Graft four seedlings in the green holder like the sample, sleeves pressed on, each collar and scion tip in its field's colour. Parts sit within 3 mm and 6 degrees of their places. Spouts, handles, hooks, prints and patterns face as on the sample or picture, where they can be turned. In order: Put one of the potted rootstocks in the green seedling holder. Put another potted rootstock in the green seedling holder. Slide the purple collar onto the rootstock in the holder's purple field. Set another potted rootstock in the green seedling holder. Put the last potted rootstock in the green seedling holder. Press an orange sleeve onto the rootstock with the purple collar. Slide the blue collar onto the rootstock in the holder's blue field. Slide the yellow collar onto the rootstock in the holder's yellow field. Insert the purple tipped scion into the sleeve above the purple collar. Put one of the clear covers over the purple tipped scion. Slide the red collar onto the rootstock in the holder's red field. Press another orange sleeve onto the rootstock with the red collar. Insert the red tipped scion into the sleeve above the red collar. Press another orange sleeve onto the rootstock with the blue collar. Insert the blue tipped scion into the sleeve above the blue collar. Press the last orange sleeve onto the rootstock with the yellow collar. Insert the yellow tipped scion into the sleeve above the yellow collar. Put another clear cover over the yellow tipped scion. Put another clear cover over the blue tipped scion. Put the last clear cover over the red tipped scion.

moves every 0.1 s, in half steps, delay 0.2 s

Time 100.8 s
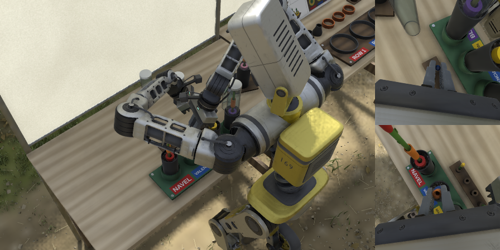C551 R496775463460590484464500593016e558687518 L507798505557582501502500400010e452729441

hold
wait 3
R500498500
R500486500
R500472502
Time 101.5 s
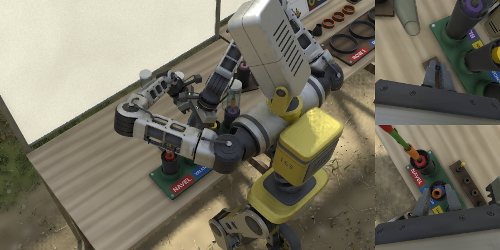C551 R496775463460590484464500593032e558687518 L507798505557582501502500400010e452729441

R503458505
R513450510502500498500
R528444529503498494500
R543442548503496492500
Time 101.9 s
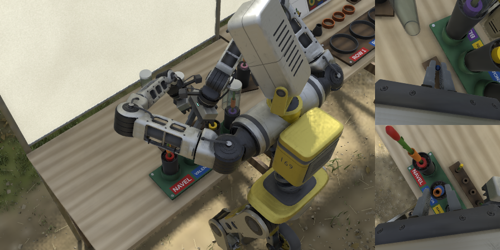C551 R496768464460590484464500593032e562686521 L507798505557582501502500400010e452729441

R552446565501496492500
R554452576503498492500
R553458586503498492500e580508558
R548464591503496492500e580514554
